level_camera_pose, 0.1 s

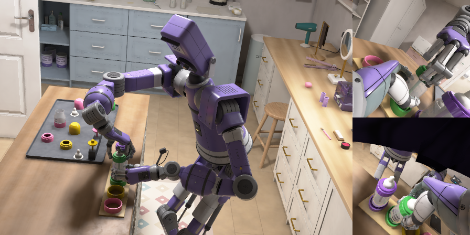R -126 1014 1591, 0 100 0, 99 0 14, 51, tips 15 13 125, 24 79 126, 6 79 126, -10 40 66. L -121 1076 1589, -72 31 63, 66 0 75, 49, tips 16 -16 124, 24 -80 126, 6 -79 126, -10 -43 55. Base. Camera 1155, 5 46 89, 99 -10 0
R469754648500600500599500514051t500500500i500500500m500500500r500500500 L470769647428531563566500575049t500500500i500500500m500500500r500500500 B500500500

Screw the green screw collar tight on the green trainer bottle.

R468754648500600500598500479034t501512498i499495499m500494498r500500498 L470769647428531563566501575034t502465490i497520496m500519494
